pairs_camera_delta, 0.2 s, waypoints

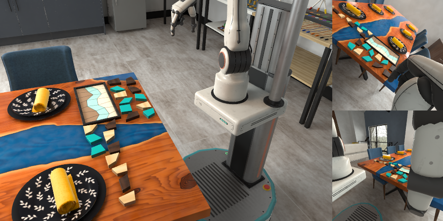R 93 -445 1527, 1 82 57, -90 26 -36, 73, tips 22 1 177, 21 129 178, 9 62 106, -14 57 94, -30 56 85. Base. Camera 798, 0 -82 -57

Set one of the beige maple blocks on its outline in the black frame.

position x=-26 y=+25 z=-3 rotation rx=+0.2 ry=+6.2 rz=+3.9 grip=-16 thumb thumb_x=+0 thumb_y=+13 thumb_z=+0 index index_x=+0 index_y=-12 index_z=+0 middle middle_x=+0 middle_y=+0 middle_z=+0 ring ring_x=+0 ring_y=+0 ring_z=+0 little little_x=+1 little_y=+0 little_z=+0 | base forward=+0 left=+0 turn_left=+0.0
